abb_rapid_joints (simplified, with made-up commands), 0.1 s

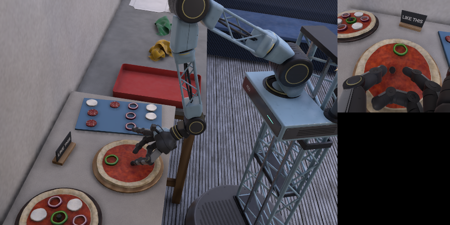R joints 7 58 13 137 12 -66 80, 643 29 71, 76 -6 -65, -9 -100 -1, 38, tips 0 -29 176, 30 128 154, 0 32 178, -30 -25 119. Torso joints 711. Camera 908 1061 1162, -26 -74 -62, -96 24 12
MoveAbsJ [7.0,58.2,13.4,136.8,11.9,-65.6,80.1], v10, fine, tool0;
g_MoveTo 37.7;
Set_thumb [0.0,-28.7,176.4];
Set_index [30.3,127.9,153.9];
Set_middle [0.0,32.2,178.4];
Set_ring [-30.3,-25.3,119.2];
Set_torso [710.9];

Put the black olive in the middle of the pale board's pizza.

MoveAbsJ [7.1,59.2,13.2,135.3,11.6,-65.1,79.9], v60, fine, tool0;
g_MoveTo 37.5;
Set_thumb [0.0,-28.7,176.5];
Set_index [30.3,128.9,152.9];
Set_middle [0.0,31.3,177.7];
Set_ring [-30.3,-24.8,119.0];
